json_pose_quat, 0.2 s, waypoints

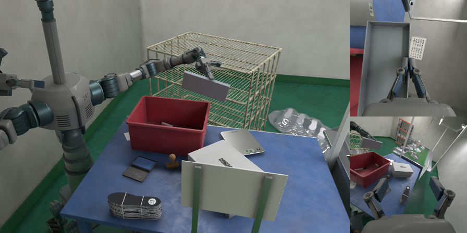R 297 -163 1285, 64 76 -16, 74 -53 41, 96. L 423 620 1100, 82 -49 -28, 27 -11 96, 2. Base. Camera 1185 -420 1662, -60 60 -53, 71 70 0
{"right": {"position": [0.297, -0.163, 1.285], "rotation": [0.141, -0.605, -0.462, -0.632], "gripper": 0.096}, "left": {"position": [0.423, 0.620, 1.100], "rotation": [0.527, 0.688, 0.411, 0.284], "gripper": 0.002}, "base": [0.000, 0.000, 0.000]}

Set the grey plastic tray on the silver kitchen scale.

{"left": {"position": [0.453, 0.647, 1.101], "rotation": [0.454, 0.725, 0.429, 0.292], "gripper": 0.000}}
